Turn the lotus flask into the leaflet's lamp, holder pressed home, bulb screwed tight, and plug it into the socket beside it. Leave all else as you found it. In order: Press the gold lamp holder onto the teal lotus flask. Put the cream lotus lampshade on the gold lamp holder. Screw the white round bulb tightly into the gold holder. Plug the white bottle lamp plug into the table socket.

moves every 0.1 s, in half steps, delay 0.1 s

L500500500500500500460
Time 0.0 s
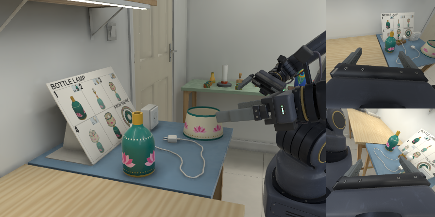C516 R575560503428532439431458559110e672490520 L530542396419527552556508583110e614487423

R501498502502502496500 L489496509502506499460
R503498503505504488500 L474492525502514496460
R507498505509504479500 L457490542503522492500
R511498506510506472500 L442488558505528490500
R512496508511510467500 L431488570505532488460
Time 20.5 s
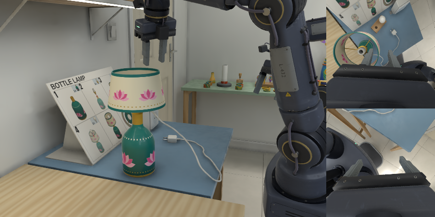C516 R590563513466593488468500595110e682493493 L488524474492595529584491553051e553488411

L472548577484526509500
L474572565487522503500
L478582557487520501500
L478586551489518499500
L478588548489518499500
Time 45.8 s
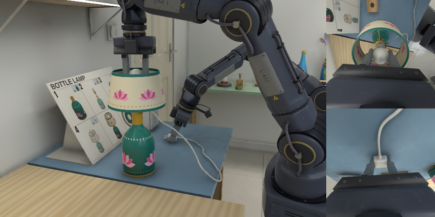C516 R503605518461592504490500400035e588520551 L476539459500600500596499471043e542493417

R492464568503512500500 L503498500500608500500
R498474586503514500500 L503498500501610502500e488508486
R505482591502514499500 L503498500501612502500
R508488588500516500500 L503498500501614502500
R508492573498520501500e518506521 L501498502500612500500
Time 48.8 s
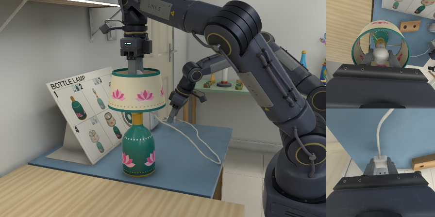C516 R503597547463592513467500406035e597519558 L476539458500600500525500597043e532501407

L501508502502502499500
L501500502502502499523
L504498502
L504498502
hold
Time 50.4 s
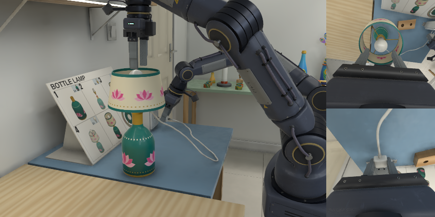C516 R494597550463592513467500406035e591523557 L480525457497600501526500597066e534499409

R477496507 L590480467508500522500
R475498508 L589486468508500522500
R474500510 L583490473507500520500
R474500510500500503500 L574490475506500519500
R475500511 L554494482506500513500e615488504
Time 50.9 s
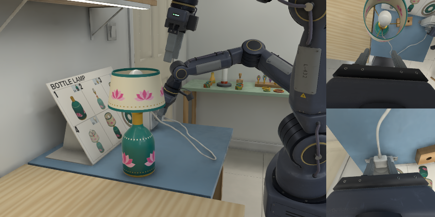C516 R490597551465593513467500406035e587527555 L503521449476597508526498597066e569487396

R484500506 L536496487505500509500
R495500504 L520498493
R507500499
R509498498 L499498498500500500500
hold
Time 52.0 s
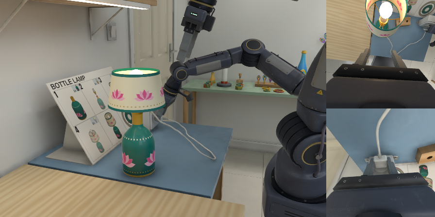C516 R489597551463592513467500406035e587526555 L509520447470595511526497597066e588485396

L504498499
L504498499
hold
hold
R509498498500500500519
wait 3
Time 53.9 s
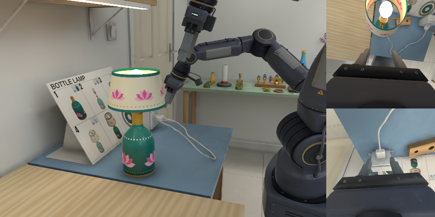C516 R499577548463592513467500406054e598514554 L509520447470595511526497596066e588485396

R548416479e540464491
R538436486
R526454488
R515476493
hold
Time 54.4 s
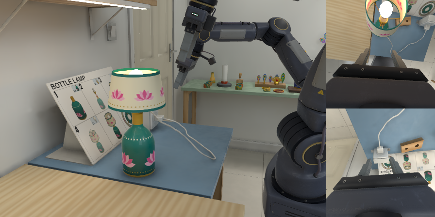C516 R510558543463592513467500406054e608505552 L509520447470595511526497596066e588485396

hold
hold
hold
hold
hold
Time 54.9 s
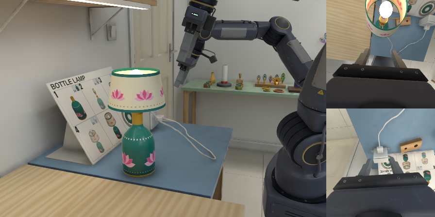C516 R510557543463592513467500406054e609505552 L509520447470595511526497596066e588485396

hold
hold
hold
hold
hold
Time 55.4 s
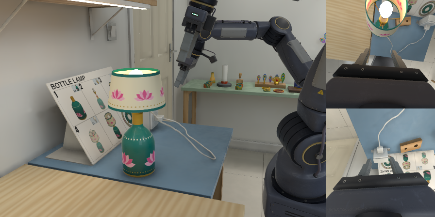C516 R510557543463592513467500406054e609505552 L509520447470595511526497596066e588485396

done
